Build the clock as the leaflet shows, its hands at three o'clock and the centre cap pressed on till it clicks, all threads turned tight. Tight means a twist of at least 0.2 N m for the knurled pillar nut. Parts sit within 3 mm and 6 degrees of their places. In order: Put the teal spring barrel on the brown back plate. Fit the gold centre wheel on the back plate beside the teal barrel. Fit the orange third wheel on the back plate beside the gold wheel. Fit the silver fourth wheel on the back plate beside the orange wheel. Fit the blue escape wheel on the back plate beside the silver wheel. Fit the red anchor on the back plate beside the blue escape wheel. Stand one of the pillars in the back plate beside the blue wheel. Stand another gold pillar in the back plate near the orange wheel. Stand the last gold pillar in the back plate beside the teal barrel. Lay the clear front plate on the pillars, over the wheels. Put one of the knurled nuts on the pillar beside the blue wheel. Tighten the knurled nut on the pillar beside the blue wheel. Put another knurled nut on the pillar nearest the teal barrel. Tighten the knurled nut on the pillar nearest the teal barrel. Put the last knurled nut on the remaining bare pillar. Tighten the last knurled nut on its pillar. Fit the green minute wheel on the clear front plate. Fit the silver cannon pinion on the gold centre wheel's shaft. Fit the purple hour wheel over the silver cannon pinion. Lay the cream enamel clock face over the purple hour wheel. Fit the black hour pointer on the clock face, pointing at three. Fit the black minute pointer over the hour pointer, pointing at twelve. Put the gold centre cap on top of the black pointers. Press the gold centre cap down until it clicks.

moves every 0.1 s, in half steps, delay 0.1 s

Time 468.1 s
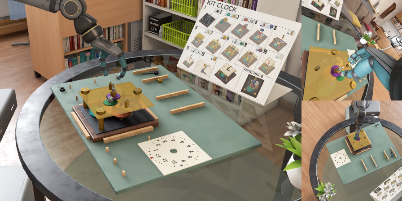C529 R471614502500600499596500471031t512518605i520561606m505561605e368555512

B501469523
B501464527
B501458531
B501453535
B502448539
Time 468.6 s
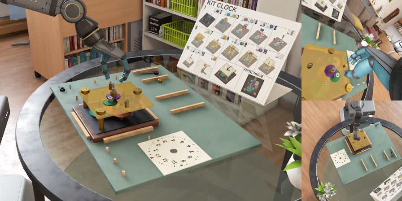C529 R473614498500600499598499479031t512518605i520561606m505561605e370555500

B502443542
B502438545
B503435548
B503432551
B503429553
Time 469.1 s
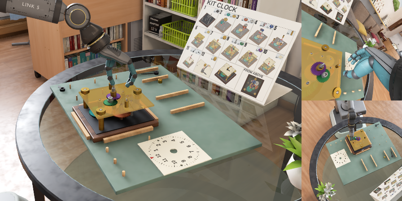C529 R478614489500600499600499495031t512518605i520561606m505561605e375555476

B503426554
B504424556
B504423557
B504423558
B504422558
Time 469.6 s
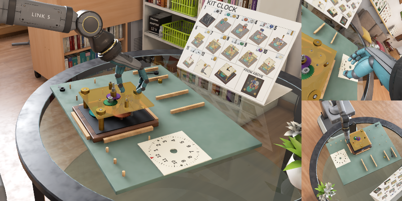C529 R486614480501600500599500515031t512518605i520561606m505561605e387555447

B504422558
B504423557
B504425556
B504426555
B503428553
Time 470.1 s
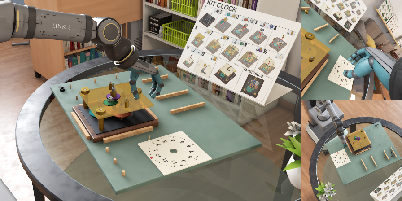C529 R497614471501600500593500536031t512518605i520561606m505561605e410555415

B503431551
B503435548
B503438546
B502442543
B502447539
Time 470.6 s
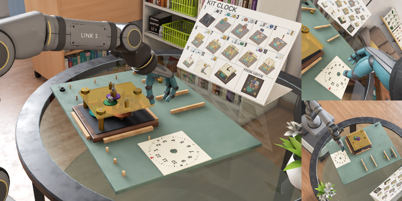C529 R507614467501600500586500552031t512518605i520561606m505561605e431555396

B501452535
B501457532
B501463528
B501469523
B500475519
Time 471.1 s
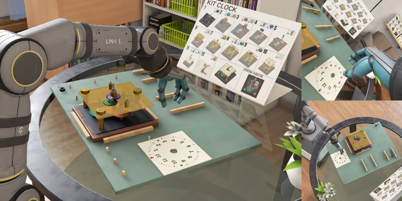C529 R513614465501600500579500561031t512518605i520561606m505561605e445555386

B500481514
B500487510
hold
hold
hold
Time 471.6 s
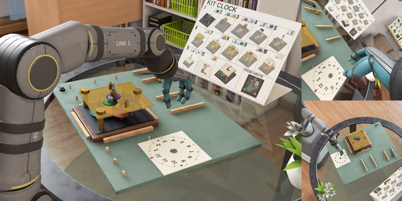C529 R515614464501600500578500563031t512518605i520561606m505561605e450555384

hold
hold
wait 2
R500504502500492500500t500495500i500504500m501505500
R499510504500482500500t500490500i500510500m501511500
R499520504500468500500t500485500i500515500m500515500
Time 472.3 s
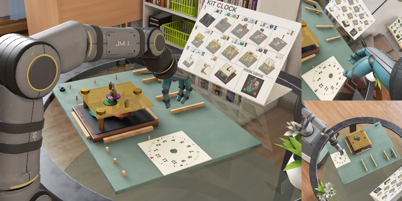C529 R515614465501600500576500565035t512516605i520563606m505563605e449555384

R497524507500460500500t501483500i500517500m500516500
R497526507500454500500
R497528509500452500500
R497528509500452500500
R497528509500452500500m500501500
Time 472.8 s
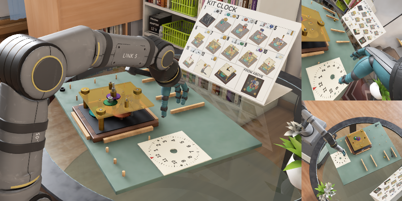C529 R514620466501600500554500584071t513497605i520582606m505581605e452555384

R497528509500452500500
R499528506500452500500
R497530509500450502500
R497528509500450502500
R497528509500450502500
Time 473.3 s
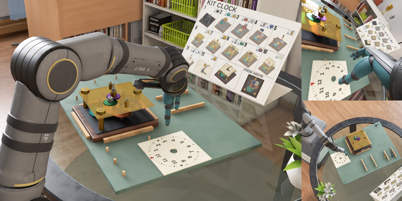C529 R513626468500600500521500598072t513497605i520582606m505581605e457557387

R497528509500452500500
R497528507500452500500
R495530507500452500500
R497528507500452500500
R497528509500452500500
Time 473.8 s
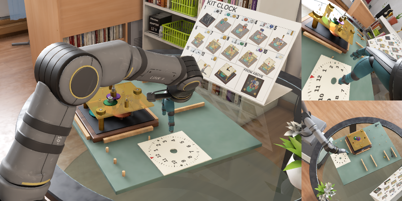C529 R512632470500600500482500598072t513497605i520582606m505581605e466562392

R497528509500452500500
R497528509500454502500
R499530506500464502500
R499532504500476500500
R498524502500488500500
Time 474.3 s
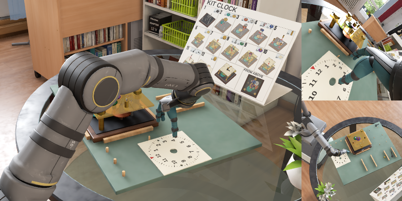C529 R512638471500600500455500589072t513497605i520582606m505581605e472568396

hold
R500504500
hold
hold
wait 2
R500514500
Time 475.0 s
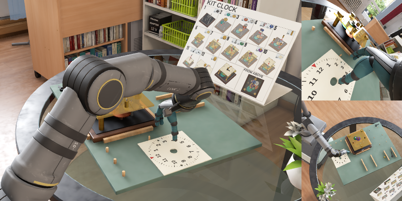C529 R511640471500600500452500588072t513497605i520582606m505581605e474569397

R500530502502498500500
R500542502
R500544502
R500538500
R500530500
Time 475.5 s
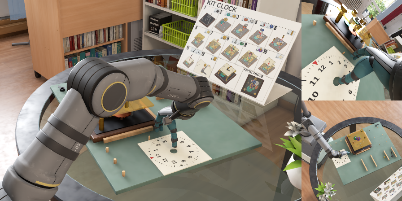C529 R511648472500600501452499587072t513497605i520582606m505581605e476571399

R502518500
hold
R500502500
hold
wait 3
Rt500504500i500496500m500495500
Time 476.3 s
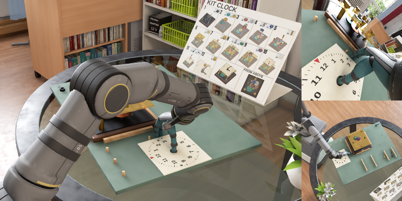C529 R511650472500600501452499587069t513499605i520580606m505580605e476572399

hold
Rt500504500m500495500
Rt499504499i500497499m500495500
Rt499504500i500497500
Ri500496500m500496500
Rt500504500i500498500
Rt500507500i499497500m500496500
hold
Rt500507500i500496500m500495500
Ri500495500
Rt500507500m500495500
R504502499i500496500
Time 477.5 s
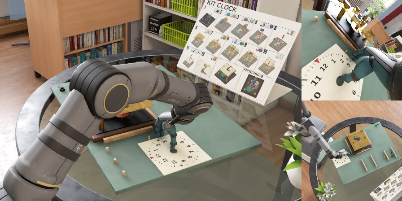C529 R511650472500600501452499587053t513508604i520573605m505573605e476572399

R510502498m500496500
R520502499500504500500t500502500m500497500
R534502498500510500500t500501500i500499500
R544502499500520500500t500499500
R553504499498530500500i499500500m500497500
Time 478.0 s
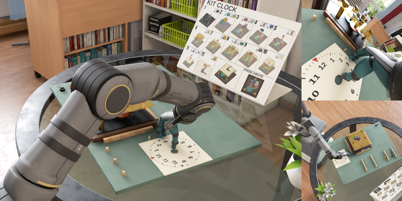C529 R514650472500600501454499589049t514510604i520571605m506573605e478573399

R553504499498540500500
R551502500500544500500t498499500i500501500
R543502501500546498500m499498500
R535502500500546498500
R524502500500546500500t499499500
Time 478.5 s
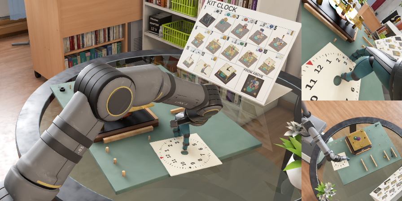C529 R523650472500600501477499597051t514509605i520571605m506573605e478573399

R520502499500544500500
R518502499500544500500
R518502499500544498500
R518502497500546498500
R517502495500546500500
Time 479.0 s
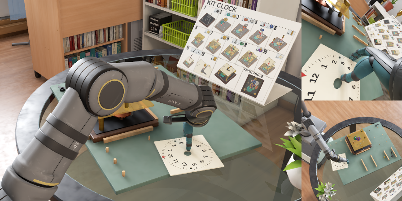C529 R528650472500600501512499599056t513505604i520571605m506575605e473570399

R517502495500546500500
R515502493500544500500
R513502494500538500500t501506500i500499500
Rt502509500i500498500m499493499
Rt502511500m499492499
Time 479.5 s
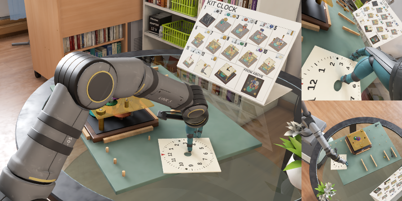C529 R531650471501600501540499592058t511503604i520571605m507576605e469568400

Rt502510500
Rt502509500m499493499
Rt502508500m499493500
Rt502507500i500501500
Rt502506500m499494500
hold
Ri500501500
R502500500t502505501
R502496500t502501501i500505501m499499500
R502490500498502500500t502493501i500513501m499507501
R504490497t502487499i500514500m499513500
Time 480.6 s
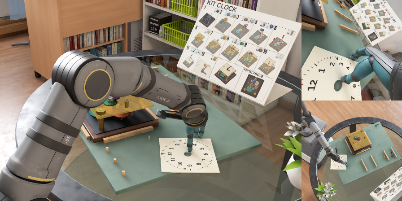C529 R531650471501600501544499590060t511503605i520574606m506576605e468568401

R503492495500504500500i500510498
Ri500506498
Rt500497499
hold
hold
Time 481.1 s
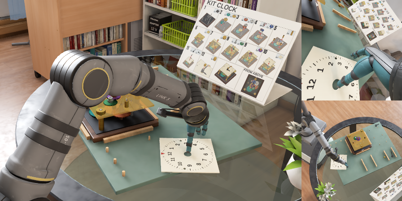C529 R532648470501600501546499589081t513489603i520586605m506589605e468567400

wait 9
R500508500
R502514498502502500500
R504516497502506500500
R506508497502512500500
R508502497500520500500
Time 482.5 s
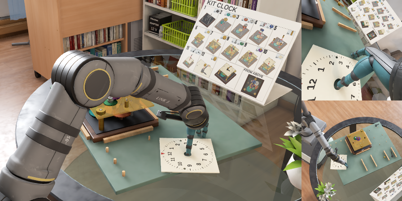C529 R532650470501600501547498588081t513489603i520587605m506589605e468568400

R509500494500526500500m499501500
R511500492500530500500
R512502490500534500500
R514502488500538500500
R514502486500540500500m499498500
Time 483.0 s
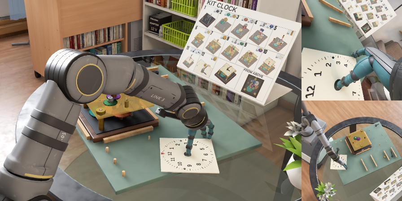C529 R534650469501600502564498577081t513489603i520587605m506592605e465568403

R513504484498544500500
R512502484498546500500
R512502484498548500500
R511502482498548500500e447530549
R511500482500548500500e447534549
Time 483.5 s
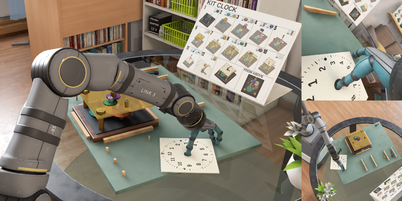C529 R537651465501600501587498550081t513489603i520588605m506590605e455571412

R509500480500548500500
R507500481500548500500
R505500481498548500500
R503500481498548500500m500500501
R503500481498548500500
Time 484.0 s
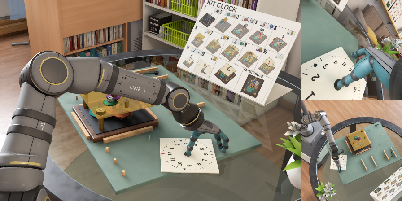C529 R538650461501600501598499521081t513489603i520588605m505590605e447577419

R501500482500546498500m500499501
R501500480500544498500
R499500482500538500500
R500500486500532500500
R500500490500522500500m500500499
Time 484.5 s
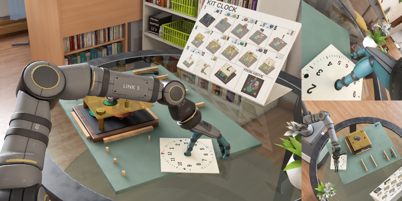C529 R538650457502600500599498487081t513489603i520588605m505589606e442587426

hold
hold
hold
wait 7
R497500494501510504500t500503501i500498500m500497500
R494502491501522508500
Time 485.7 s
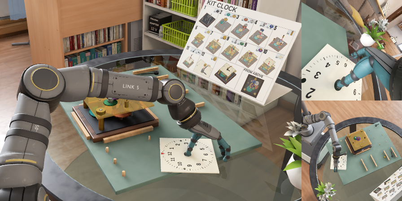C529 R538650456502600500598498481081t513490603i520587605m505589605e441588426

R493502485502534510500
R493502485504540510500
R493502483503542506500
R493500485501542504500
R493500485500540502500
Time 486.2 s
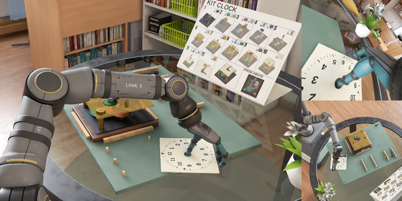C529 R536651454497600502591504458080t513492604i520582606m505587605e443591428

R494500487500538500500
R491500485500536500500
R489500486500536500500
R487500484500538500500m499499501
R487500484500540500500
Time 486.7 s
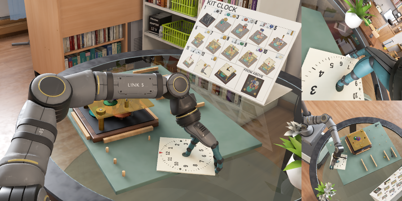C529 R534651450497600503574504433080t513492604i520582606m506587605e445595429

R485500484500540500500m499498501
R485500484500542502500
R483500485500544502500t500502501m499497500e515520506
R484500487498544500500t501502501
R487500492498532500500t501503501m499497500
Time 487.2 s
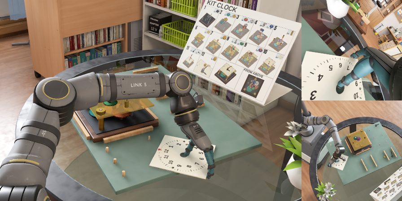C529 R531651447498600504550505414081t511490603i520582606m506587605e447599430

R493500495t502504501
Rt502512503i500499500m499494500
Rt502521503i500495501m499490500
Rt502518504i500497501m499491501
Rt501512502m499493500
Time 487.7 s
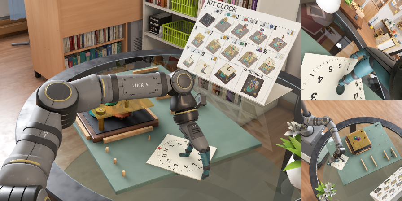C529 R530650447498600504544505410072t511496605i519577608m506585605e448599431

Rt502506502i500504499m499495501
Rt501503501i500504499m499496501
Rt501500500i500504499m499497500
Rt501500500i500505499m499498500
Rt501499500
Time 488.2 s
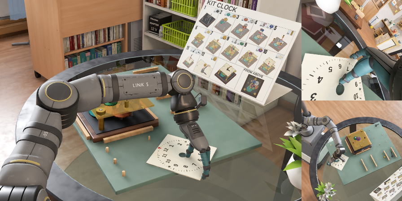C529 R530650447498600504544505410072t511497605i519579607m506585605e448599430

Rt501499500i500504499m499499500
R498504500500502500500t501499500
R496504499500506502500t501499500
R491504495502512502500t501498500
R487504492504518501500
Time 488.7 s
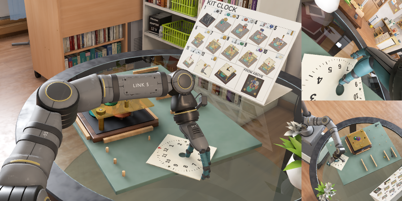C529 R530650446498600505542505409076t511496605i520584606m506585605e448599430

R482504491504524501500
R480502489502526502500i500501499
R480502489500530502500
R478502487500530500500
R478502487498532500500
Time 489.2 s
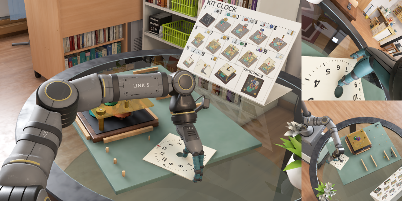C529 R526651444498600508525508404078t512493604i519582606m506585605e448598430

R478500487498530500500
R480500489498530500500
R482500491500526500500
R487500494500520500500
hold
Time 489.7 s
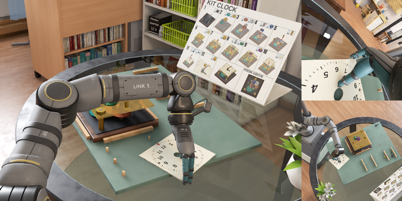C529 R522651442500600508503508400078t512492604i519581607m506585605e448598430

Rm500499500
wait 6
R500502498
hold
R498502498
hold
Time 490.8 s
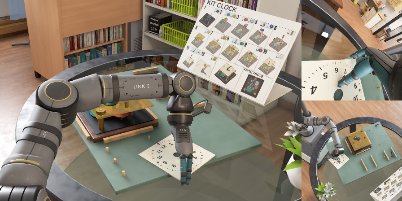C529 R521651442500600508502508400079t512492604i519581607m506585605e448598430

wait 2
R500478500t500505501i501502499m499498500
R502458500500500502500t500519503i500495500m499491500
R506456497509492505500t501534502i500487501m499483500
R511470494518482509500t502544496i499481500m499479498
R513486494526474512500t502536492i499485498m500483497
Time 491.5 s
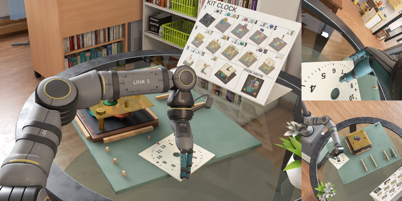C529 R521646442499600509502509400055t513508607i519573608m505577605e448596429

R515492495531470513500t499478498i501517497m500501501e499464484
R517492493533468513500t499471501i502517497m500501502
R517494493533468513500t499477502i502509498m500496502
R513494494524476510500t500501499m500488500
Rt500512499i500493499m500488499
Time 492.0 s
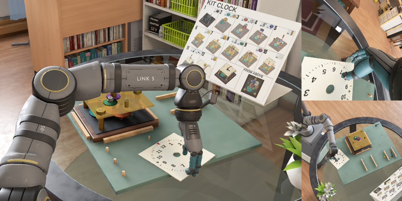C529 R524644441486595528521530407048t513510605i520575606m505565606e448588426

Rt500515499i500491499m500494499
Rt500511500i500490500m500496500
Rt500503500i500488500
Rt500503500i500488500
Rt501511497i499494499m500494498
